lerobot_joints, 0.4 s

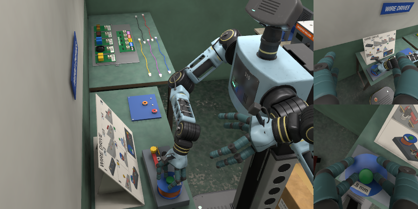R joints 52 1 -83 90 31 -79 143, 416 142 113, 36 23 -90, 55 -84 1, 42, tips 18 -30 131, 19 29 131, -19 23 129, -19 -22 129. L joints -23 57 84 139 -67 90 -83, 328 332 510, 74 -44 -51, -45 -89 10, 112, tips 19 66 131, 19 -66 131, -19 -66 131, -19 66 131. Torso joints 785. Base. Camera 596 837 1056, -15 -77 -62, -98 18 1
{"right_j1.pos": 51.7, "right_j2.pos": 0.8, "right_j3.pos": -83.3, "right_j4.pos": 90.0, "right_j5.pos": 31.3, "right_j6.pos": -79.4, "right_j7.pos": 143.0, "right_grip.pos": 38, "right_thumb_x.pos": 18.4, "right_thumb_y.pos": -29.7, "right_thumb_z.pos": 130.9, "right_index_x.pos": 18.6, "right_index_y.pos": 28.9, "right_index_z.pos": 131.3, "right_middle_x.pos": -18.6, "right_middle_y.pos": 22.7, "right_middle_z.pos": 129.4, "right_ring_x.pos": -18.6, "right_ring_y.pos": -21.7, "right_ring_z.pos": 128.9, "left_j1.pos": -22.6, "left_j2.pos": 57.3, "left_j3.pos": 83.7, "left_j4.pos": 138.5, "left_j5.pos": -66.7, "left_j6.pos": 89.7, "left_j7.pos": -82.6, "left_grip.pos": 100, "left_thumb_x.pos": 18.6, "left_thumb_y.pos": 66.1, "left_thumb_z.pos": 131.0, "left_index_x.pos": 18.6, "left_index_y.pos": -66.1, "left_index_z.pos": 131.0, "left_middle_x.pos": -18.6, "left_middle_y.pos": -66.1, "left_middle_z.pos": 131.0, "left_ring_x.pos": -18.6, "left_ring_y.pos": 66.2, "left_ring_z.pos": 131.0, "t1.pos": 784.9, "forward.pos": 0.0, "left.pos": 0.0, "turn_left.pos": 0.0}

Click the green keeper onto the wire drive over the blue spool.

{"right_j1.pos": 51.7, "right_j2.pos": 0.9, "right_j3.pos": -83.3, "right_j4.pos": 90.1, "right_j5.pos": 31.2, "right_j6.pos": -79.4, "right_j7.pos": 143.0, "right_grip.pos": 38, "right_thumb_x.pos": 18.4, "right_thumb_y.pos": -29.9, "right_thumb_z.pos": 130.8, "right_index_x.pos": 18.6, "right_index_y.pos": 29.1, "right_index_z.pos": 131.2, "right_middle_x.pos": -18.6, "right_middle_y.pos": 24.6, "right_middle_z.pos": 129.9, "right_ring_x.pos": -18.6, "right_ring_y.pos": -23.1, "right_ring_z.pos": 129.3, "left_j1.pos": -22.6, "left_j2.pos": 57.3, "left_j3.pos": 83.7, "left_j4.pos": 138.5, "left_j5.pos": -66.7, "left_j6.pos": 89.7, "left_j7.pos": -82.6, "left_grip.pos": 100, "left_thumb_x.pos": 18.6, "left_thumb_y.pos": 66.1, "left_thumb_z.pos": 131.0, "left_index_x.pos": 18.6, "left_index_y.pos": -66.2, "left_index_z.pos": 131.0, "left_middle_x.pos": -18.6, "left_middle_y.pos": -66.2, "left_middle_z.pos": 131.0, "left_ring_x.pos": -18.6, "left_ring_y.pos": 66.2, "left_ring_z.pos": 131.0, "t1.pos": 784.9, "forward.pos": 0.0, "left.pos": -0.2, "turn_left.pos": 0.0}
